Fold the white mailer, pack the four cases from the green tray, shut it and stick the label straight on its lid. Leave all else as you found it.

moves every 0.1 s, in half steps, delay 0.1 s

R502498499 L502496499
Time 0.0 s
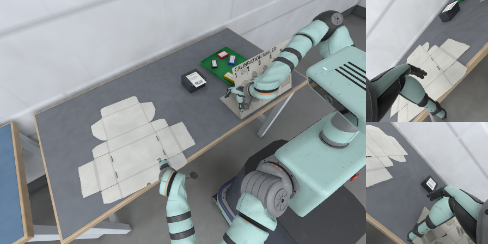C557 R550653373500600500448500585081t513490603i518589604m503589605e618584398 L477678304500600500552500414081t513510603i518411604m503411605e509648215

R503492498 L503490498e497486499
R505476497501500502500e506470485 L503478498501500502500e496458493
R505460497e510448476 L503462498e495434491
R505448497e511440475 L505448497e492424493
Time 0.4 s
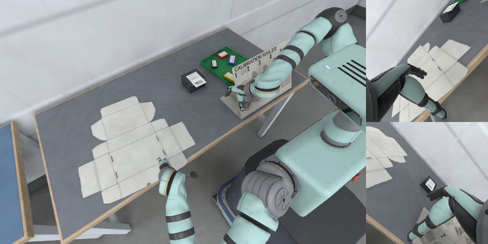C557 R550650373500600500448500585081t513490603i518589604m503589605e618581396 L477675304500600500552500414081t513510603i518411604m503411605e509644214

R505444497e510440476 L503444498e490426494
R503448501e509444479 L502448499e489430497
R501454502e505450481 L503452501e492436498
R501460502e503456485 L501458502e495446498
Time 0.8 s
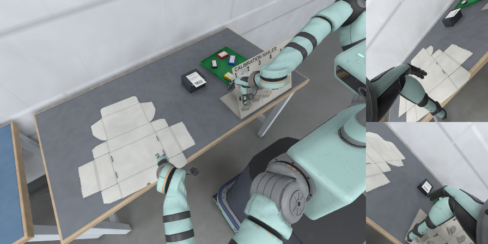C557 R550638373500600500448499585081t513490603i518589604m503589605e621567391 L477663304499600500552500414081t513510603i518411604m503411605e507627213

R503462501e503456485 L501460502e495448498
R503460501e503456485 L503458501e495446498
R503462501e501458486 L503460498e495448498
R503472501500500500500e498462488 L503472498e496452500
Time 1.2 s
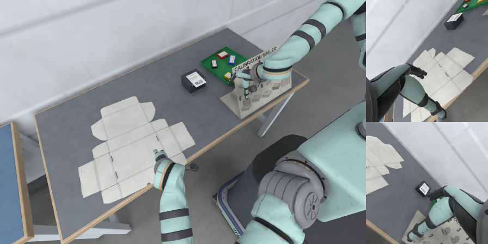C557 R550629373500600500448500585081t513490603i518589604m503589605e622557387 L477655304500600500552500414081t513510603i518411604m503411605e506615212

R503488501e496478493 L503488501500500500500e495470503
Re496494497 Le497490502
R501500502
L501494502500500500500
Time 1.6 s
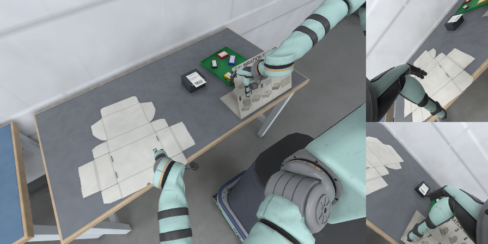C557 R550628373500600500448500585081t513490603i518589604m503589605e622552386 L477653304500600500552500414081t513510603i518411604m503411605e505608212

hold
L503494498
B500504500
B501513500
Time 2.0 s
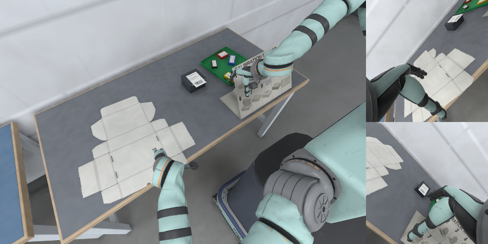C557 R550628373500600500448500585081t513490603i518589604m503589605e622552386 L477653304500600500552500414081t513510603i518411604m503411605e505608212

B501522499
B502531498
B502540498
B502548498
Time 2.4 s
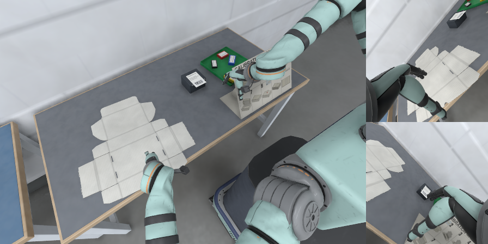C557 R541628369500600500448500586081t513490603i518589604m503589605e614552381 L468653300500600500551500414081t513510603i518411604m503411605e497608208

B503554498
B504559498
B503563498
B503565497
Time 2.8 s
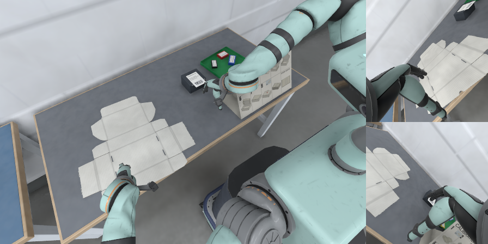C557 R519628357500600500449500586081t513490603i518589604m503589605e594552371 L445653289500600500551500414081t513510603i518411604m503411605e475608198

B504567497
L503496498 B504566497
B503564498
B503561498
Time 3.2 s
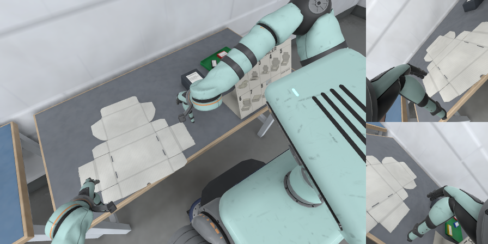C557 R493628344500600500450500586081t513490603i518589604m503589605e569552357 L419653277500600500550500413081t513510603i518411604m503411605e449608186

B503557498
B503551498
B503544498
B502536498
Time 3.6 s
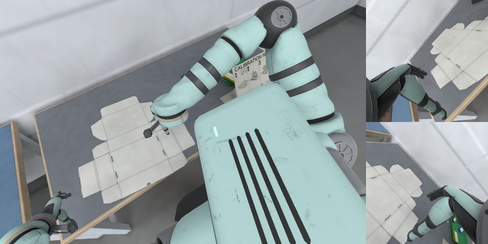C557 R473628333500600500450500587081t513490603i518589604m503589605e548552346 L398653266500600500550500413081t513510603i518411604m503411605e426608175

B501527499
B501517499
B501508500
hold
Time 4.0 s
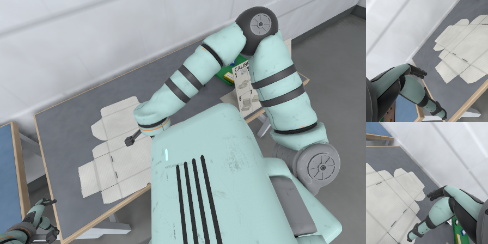C557 R463628329500600500451500587081t513490603i518589604m503589605e538552340 L388653262500600500549500413081t513510603i518411604m503411605e415608170

hold
hold
hold
hold
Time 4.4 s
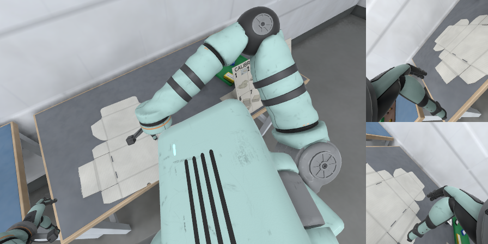C557 R464628329500600500450500587081t513490603i518589604m503589605e537552340 L389653263500600500549500413081t513510603i518411604m503411605e414608169

hold
hold
hold
R504498500
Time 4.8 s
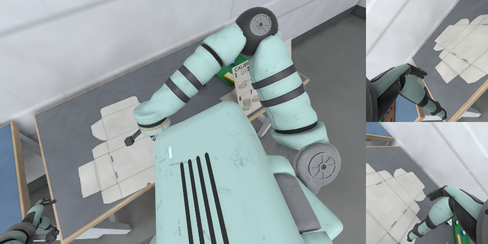C557 R464628329500600500450500587081t513490603i518589604m503589605e536552340 L389653262500600500549500413081t513510603i518411604m503411605e414608169

R500504491492502502500
R496512477478508506500e497516511
R492522461461514508500e495524516
R487528443444520511500e497538527
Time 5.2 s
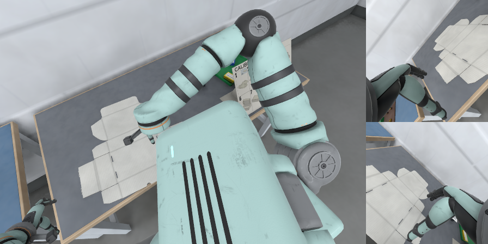C557 R463630325497599489454509588081t513490603i518589604m503590605e536554341 L389653262500600500549500413081t513510603i518411604m503411605e414608169

R481526426424530512500e496552534
R473516414407542513500e500566541
R464496410390554513500e505578545
R451470417378566511500e510590547
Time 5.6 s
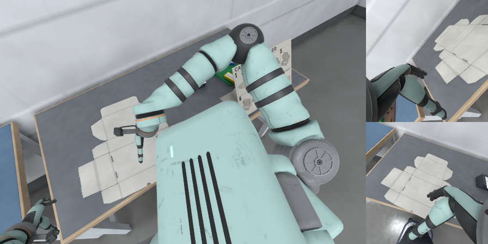C557 R456634307478575437474558578081t513490603i518589604m503590605e535564348 L389653262500600500549500413081t513510603i518411604m503411605e414608169

R440442442363578505500e516602546
R432422481349586497500e521614541
R427412534340594489500e529624536
R429422595333598481500e536626528
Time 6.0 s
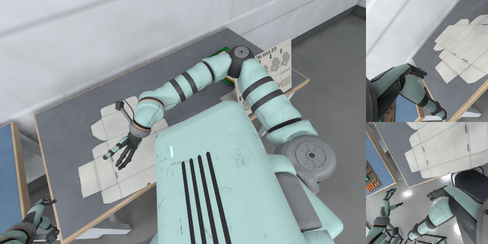C557 R437616300423486437499598479081t513490603i518589604m503590605e540591358 L389653262500600500549500413081t513510603i518411604m503411605e414608169

R443452651327598478500e542628518
R464494694325596474500
R494546719325594474500
R526596719331592476500
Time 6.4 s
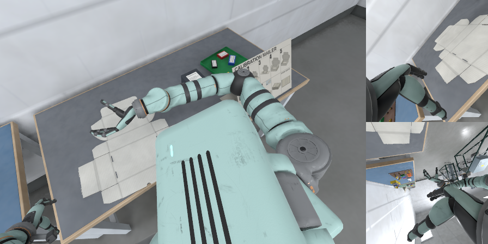C557 R428612336406478525470526408081t513490603i518589604m503590605e547610361 L389653262500600500549500413081t513510603i518411604m503411605e414608169

R556638698339588478500
R580664664350582481500
R597672624365578484500
R603666587384572485500
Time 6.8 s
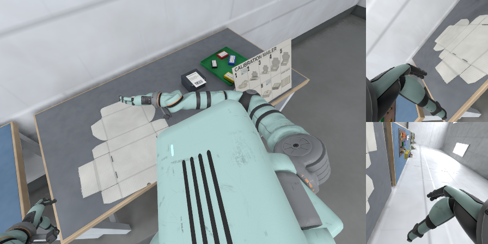C557 R445650380445561558418446478081t513490603i518589604m503590605e562636355 L389653262500600500549500413081t513510603i518411604m503411605e414609169

R598650553403562486500
R586624527420550488500
R570594511438540491500
R550560504459528493500
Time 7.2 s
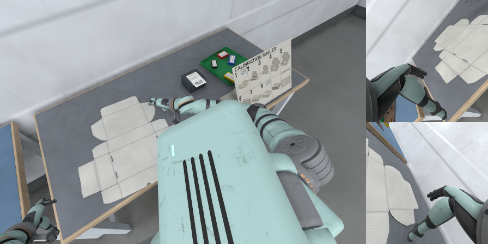C557 R462677386467590528417458537081t513490603i518589604m503590605e568645351 L389653262500600500549500413081t513510603i518411604m503411605e414609169

R528530501479514496500
R512510498
R504498500500502500500
hold
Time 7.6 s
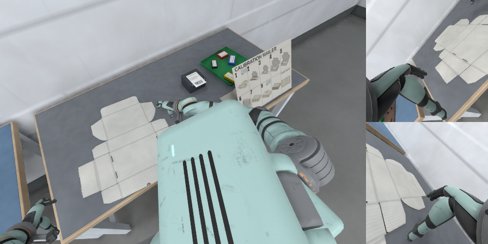C557 R468684386471594518421466551081t513490603i518589604m503590605e571648349 L389653262500600500549500413081t513510603i518411604m503411605e414609169

hold
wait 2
R503494498
hold
hold
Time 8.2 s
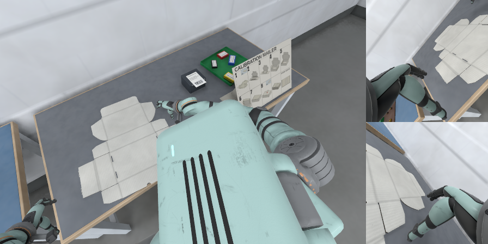C557 R468683386471594519421466551081t513490603i518589604m503590605e571648349 L389653262500600500549500413081t513510603i518411604m503411605e414609169

R503500501t500501500i500499500m500499500 L492514534504500503500t500499500i500501500m500501500
R503504501t500506501i500494501m500493500 L482532570509500504500t500494501i500506501m500507500
R503506501t500511501i500489501m500488500 L479538585510500506500t500489501i500512501m500512500
R503506501t500515501i500486501m500488500e503502498 L479538585511502508500t500485501i500514501m500512500e449502572
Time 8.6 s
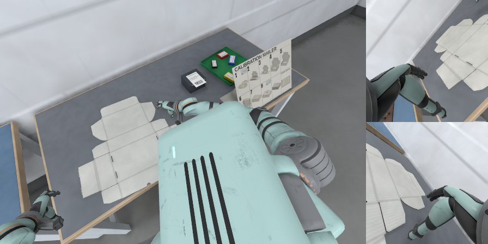C557 R468685386471594519421466551076t513495604i518583605m503584605e571648348 L385659275498600504549505413075t513505604i518417605m504417605e406606180

R502504499t500513500i500488500m500488500e498504497 L478538583511500508500t500487500i500512500m500512500e457536567
R503504498t500512500i500489500m500488500e498504497 L477536582513500507500t500488500i500511500m500512500e470572565
R503504498t500511500i500489500m500488500e498504497 L480536582513502507500t500489500i500511500m500512500
R503504498t500506500i500495500m500495500 L481538584513502507500t500494500i500505500m500505500
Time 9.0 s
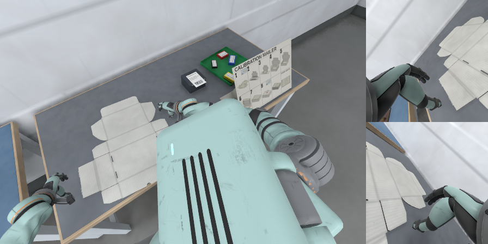C557 R468686386471594519421466551049t513509605i518570605m504571605e571649348 L380667291494599511549513414049t513491605i518431606m504430605e400614190

R503504501t500505500i500495500m500495500 L480538587513500507500t500496500i500505500m500505500
R503504501m500499500 L480538587511500508500m500501500
R503504501t501511498i500492499m500495499 L482538586511500508500t501490498i500508498m500504499
R503504501t500501500i500498500m500499500 L481536584511500508500t500501500i500501500m500501500
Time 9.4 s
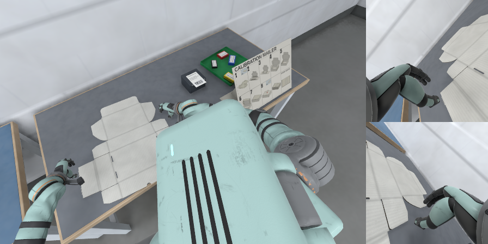C557 R468688386471594519421466551037t513515605i518564606m504565605e571650347 L375676310490598518548521415037t513486605i518437606m504435605e398633206

R503504498t500509499i500494499m500495500 L481536584511500508500t500493499i500505499m500504499
R503504498t499496500i500503500m500500501 L480538582511502508500t499503501i500497501m500500501
R502504499t500497500 L479540585511502508500
R502504499m500502500 L480536580511500508500m500499500
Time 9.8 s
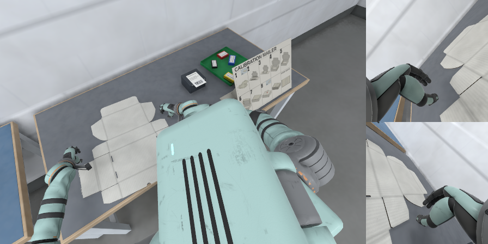C557 R468689386471594519421466551029t513520604i518560605m504562606e571650347 L370686329486596526546529416031t513482604i518440605m504437605e401644223

R502504499 L491518549
R502508499 L500508516i500499500
R503530498 L502528499
R503550498 L503552496
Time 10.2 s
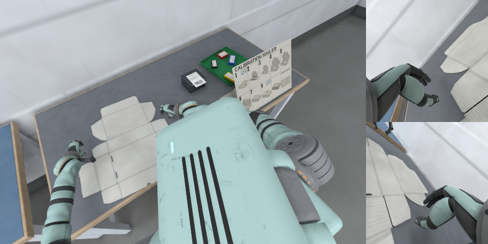C557 R468692387471594519421466551034t513516604i518563605m504564605e570651346 L367691338483594529545534417035t512484605i518437606m504437605e404648234

R503552498 L502556499
R502542499 L502546499
R502532499 L502534499
R503520496 L502520499
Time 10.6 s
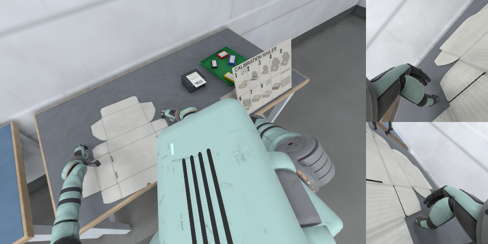C557 R468703387471594518421466551035t513516604i518563605m504564605e568655343 L367703337483594529545534417035t512485605i518437606m504437605e408652237

R503508498 L502508499
Rt500498501
hold
Rt500495501 Lt501503500
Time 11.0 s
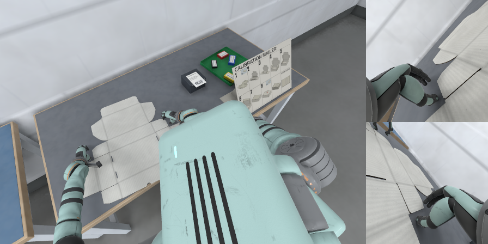C557 R468704386471594519421466551032t513519604i518563605m504564605e567656342 L368704337483594529545534417033t512483604i518437606m504437605e408653238

R499504498t500495501 L502502499
R497502486500496500500t500494501 L514500492t501503500
R499500473500494500500 L527498487502502499500
R517498486499500498500t503493501 L540496494500506500500t501505501
R538498506498508497500t504492501 L550498504497508499500t501506501
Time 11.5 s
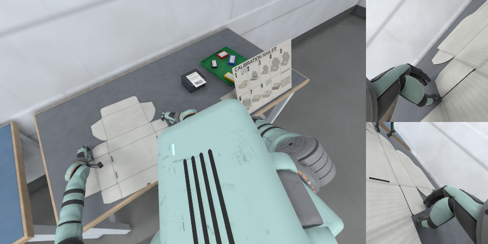C557 R468704384471594518420466549032t510519604i518563605m504564605e568656342 L370705336484594530545534417032t512482604i518437606m504437605e409655235

R552500524498512497500t502492501 L561498514496510497500t502506501
R561502532498514497500t500493501 L570500518495512496500
R567502534497514495500t498493501 L575502520494514497500
R570504534494516494500 L576502522494514497500t504505501
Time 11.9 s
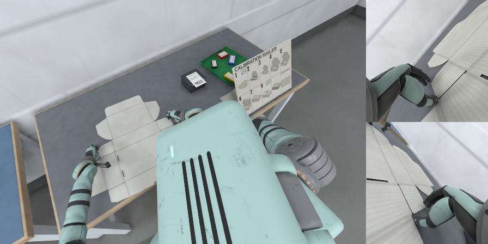C557 R477704387475595518423469556035t516516605i518563605m504564605e575656341 L382704338487595528539531413035t510484604i518437606m504437605e411657235

R568504535495516496500t495493500 L576502522494514497500t505505501
R564504533497514495500 L573504521495514498500
R560504529497514495500t493494500e530488504 L565504518496512497500t506504500
R550500525498512497500 L557498516496510497500t507504500
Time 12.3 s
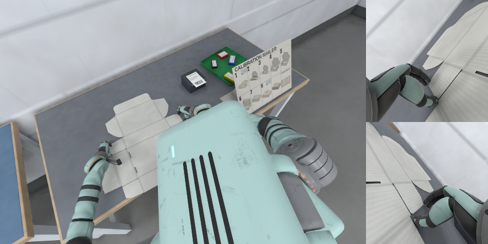C557 R491704394480597517429474565036t516515605i518563605m504564605e583654342 L397705342491596525530526408035t510485605i518437606m504437605e413658237

R531472519t493495500 L534470511497506499500t508504500
R512442505t494496500 L516438505499506498500
R500434470503498501500t500502500 L522436499497514499500t500499500
R497444437505496504500t503505500 L540452494496526500500t497499500i500498500m500497500
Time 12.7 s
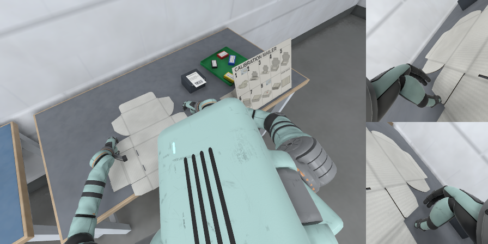C557 R498699398483597517432476569040t510510605i518563605m504564605e588650343 L405699345493597523525524406039t517488605i518437606m504437605e412657239

R495466413506494506500 L550474495494532501500t496499500
R495488404507492508500 L551492497492534502500i500498500
R493500401505492509500 L550502499492536502500
R492502399505492509500 L551504501491536500500
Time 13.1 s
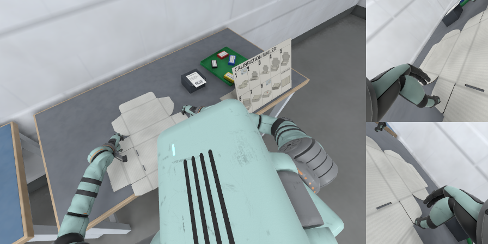C557 R497691381478595520430470565036t512515605i518563605m504564605e594654337 L415693344496598519503520402040t513487604i518435606m504434605e408652240

R493502398508492509500 L551504501491534500500
R494502400508492509500e514534444 L550504499492534502500
R493500398507492508500 L552504498492536502500
R493502398507492508500 L552504498489536501500
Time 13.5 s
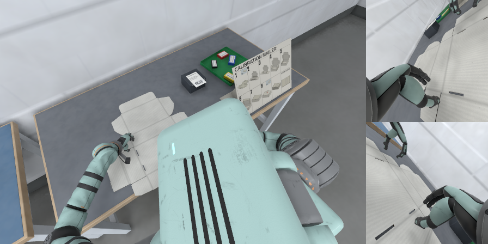C557 R494692357470592524429461558036t512515605i518563605m504564605e598665321 L428695344499599513474512404041t513487604i518435606m504434605e406647246

R492502399505492509500 L552504498489534501500
R493502401505492509500 L553502500491534500500
R493500401507492508500e508522436 L553502500491534500500
R493500401508492509500 L553504500492534502500
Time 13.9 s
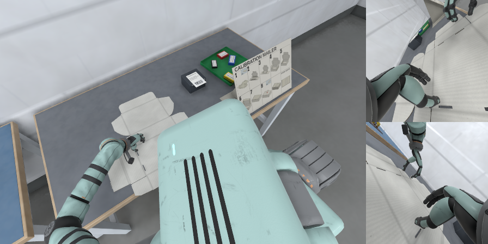C557 R493693337463589526428455553036t513515605i518563605m504564605e599670309 L438696344500600507452506413041t513487604i518435606m504434605e406645252

R494502400508490509500 L553504500492536502500
R496502406505492509500 L547502499492532502500
R497500442503496505500 L531500499496520500500
R498498480
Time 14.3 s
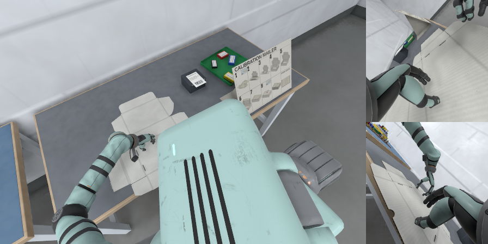C557 R491693316456585528428448546036t513515605i518563605m504564605e601674293 L449698344499600501431500428041t513487604i518435606m504434605e409644260

R499498498500498500500
hold
hold
hold
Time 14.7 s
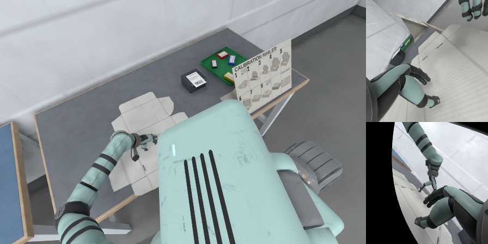C557 R490693314455585528428447545036t513515605i518563605m504564605e601674292 L450698344500600500429500430041t513487604i518435606m504434605e410644261

R503500498 L501496497
L501494497
hold
hold
